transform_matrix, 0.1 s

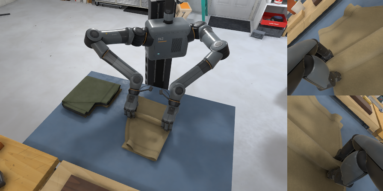R 508 -321 821, 1 0 -100, 84 -54 1, 3, tips 16 31 123, 24 50 125, 6 52 126, -13 49 121. L 620 -154 819, 2 -1 -100, -84 54 -2, 5, tips 17 -38 121, 25 -58 124, 6 -60 124, -13 -56 122. Base. Camera 1241 -412 1701, -70 15 -70, 20 98 0
right matrix: 0.541 0.841 0.010 0.508 0.841 -0.541 -0.002 -0.321 0.004 0.009 -1.000 0.821; gripper: 0.003; thumb: 0.016 0.031 0.123; index: 0.024 0.050 0.125; middle: 0.006 0.052 0.126; ring: -0.013 0.049 0.121
left matrix: -0.543 -0.840 0.020 0.620 -0.840 0.542 -0.014 -0.154 0.001 -0.024 -1.000 0.819; gripper: 0.005; thumb: 0.017 -0.038 0.121; index: 0.025 -0.058 0.124; middle: 0.006 -0.060 0.124; ring: -0.013 -0.056 0.122
base: 0.000 0.000 0.000

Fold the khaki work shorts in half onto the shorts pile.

right matrix: 0.541 0.841 0.001 0.507 0.841 -0.541 -0.002 -0.322 -0.001 0.002 -1.000 0.816; gripper: 0.000; thumb: 0.022 0.072 0.103; index: 0.022 0.025 0.111; middle: 0.006 0.037 0.117; ring: -0.013 0.047 0.121
left matrix: -0.541 -0.841 0.013 0.620 -0.841 0.541 -0.011 -0.153 0.002 -0.017 -1.000 0.815; gripper: 0.000; thumb: 0.022 -0.071 0.104; index: 0.023 -0.036 0.114; middle: 0.006 -0.048 0.119; ring: -0.013 -0.054 0.121
